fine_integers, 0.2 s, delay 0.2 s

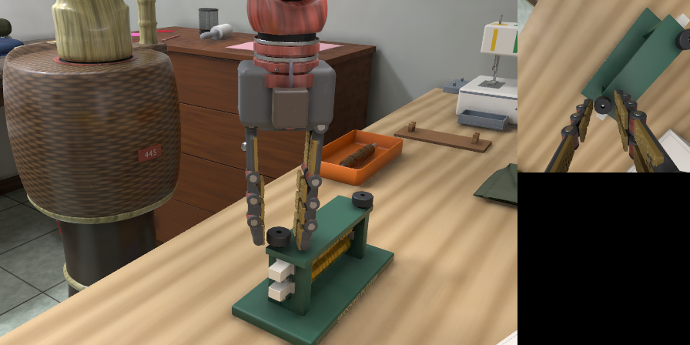R 747 -228 116, -1 0 -100, 69 72 0, 35. Camera 1055 -620 383, -61 70 -38, 75 66 1
74724,-22763,11581,-11723,-29056,13,3526

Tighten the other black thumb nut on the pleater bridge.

74675,-22813,11494,2262,-31245,32,3529
